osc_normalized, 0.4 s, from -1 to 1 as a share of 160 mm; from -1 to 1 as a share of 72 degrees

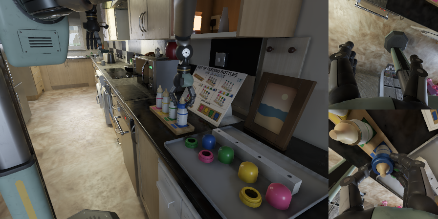R 543 -248 1055, 1 0 -100, 62 -79 1, 50, tips 0 -35 144, 23 23 146, 0 33 146, -23 22 146. L 363 320 1300, 0 1 -100, 0 -100 -1, 126, tips 0 76 145, 23 -74 147, 0 -74 147, -23 -74 147. Base. Camera -18 -794 1331, 59 72 -37, 77 -63 0

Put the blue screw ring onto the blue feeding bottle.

[0.001, 0.001, -0.013, 0.000, 0.000, 0.000, 0.44, 0.000, 0.000, 0.000, 0.000, 0.000, 0.000, 0.000, 0.000, 0.000, 0.000, 0.000, 0.000, 0.002, 0.000, -0.001, 0.000, 0.000, 0.000, -1.00, 0.000, 0.000, 0.000, 0.000, 0.000, 0.000, 0.000, 0.000, 0.000, 0.000, 0.000, 0.000, 0.000, 0.000, 0.000]
